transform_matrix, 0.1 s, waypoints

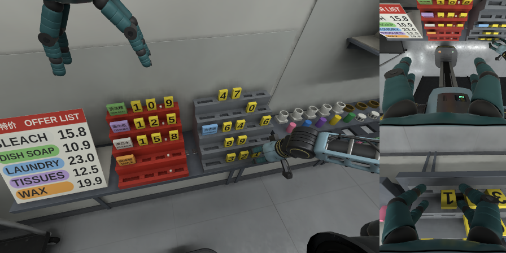R 411 -363 857, 39 0 -92, 0 100 0, 59, tips 18 -38 131, 19 37 131, -19 38 131, -19 -38 131. L 418 67 1289, 0 0 -100, 0 -100 0, 112, tips 19 66 131, 19 -66 131, -19 -66 131, -19 66 131. Base. Head -11 49. Camera 129 -17 1421, 65 -13 -75, -20 -98 0
right matrix: -0.919 0.000 0.393 0.411 0.001 1.000 0.003 -0.363 -0.393 0.003 -0.919 0.857; gripper: 0.059; thumb: 0.018 -0.038 0.131; index: 0.019 0.037 0.131; middle: -0.019 0.038 0.131; ring: -0.019 -0.038 0.131
left matrix: 1.000 0.002 0.000 0.418 0.002 -1.000 0.001 0.067 0.000 -0.001 -1.000 1.289; gripper: 0.112; thumb: 0.019 0.066 0.131; index: 0.019 -0.066 0.131; middle: -0.019 -0.066 0.131; ring: -0.019 0.066 0.131
base: 0.000 0.000 0.000
head: -0.201 0.849

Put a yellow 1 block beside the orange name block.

right matrix: -0.919 0.000 0.393 0.411 0.002 1.000 0.003 -0.361 -0.393 0.003 -0.919 0.857; gripper: 0.058; index: 0.019 0.038 0.131
left matrix: 1.000 0.002 0.001 0.418 0.002 -1.000 0.000 0.067 0.001 0.000 -1.000 1.289
head: -0.200 0.847
